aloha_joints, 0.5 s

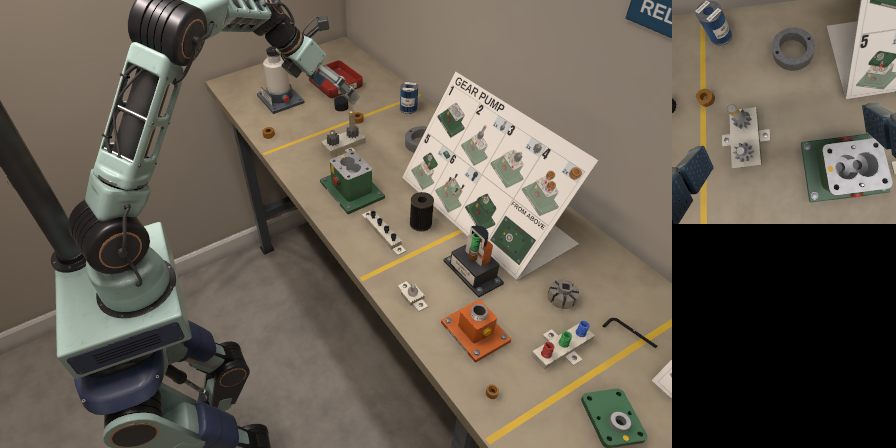R joints -17 32 32 90 -54 47 -121, 590 347 1093, 56 3 -83, 23 -97 12, 138. Torso joints 382. Base. Camera 200 -762 1805, 21 67 -71, 93 -36 -6
[-0.298, 0.552, 0.564, 1.564, -0.950, 0.816, -2.108, 1.00, 0.382, 0.000, 0.000, 0.000]

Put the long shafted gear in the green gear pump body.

[-0.129, 0.773, 0.747, 1.424, -0.919, 0.568, -2.557, 1.00, 0.382, 0.000, 0.000, 0.000]
